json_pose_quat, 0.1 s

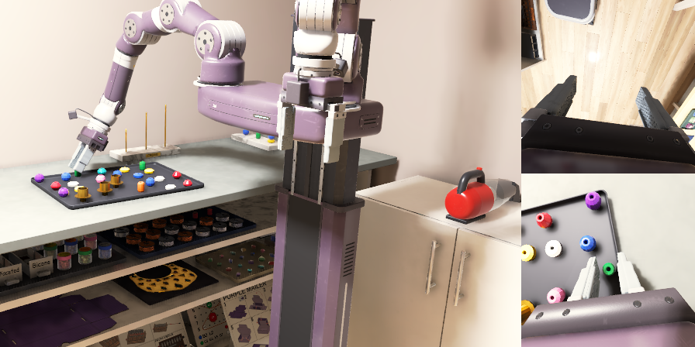R 233 -642 36, 54 -5 -84, -10 -99 -1, 31. L 324 363 309, 0 0 -100, 0 100 0, 94. Base. Camera 1077 1025 534, -67 -69 -26, -72 69 5
{"right": {"position": [0.233, -0.642, 0.036], "rotation": [0.009, 0.959, -0.050, 0.280], "gripper": 0.031}, "left": {"position": [0.324, 0.363, 0.309], "rotation": [0.001, 0.000, -1.000, 0.000], "gripper": 0.094}, "base": [0.000, 0.000, 0.000]}

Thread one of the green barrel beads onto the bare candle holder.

{"right": {"position": [0.232, -0.643, 0.033], "rotation": [0.011, 0.959, -0.051, 0.280]}, "left": {"position": [0.324, 0.364, 0.309], "rotation": [0.000, 0.000, -1.000, 0.001]}, "base": [0.000, 0.000, 0.001]}
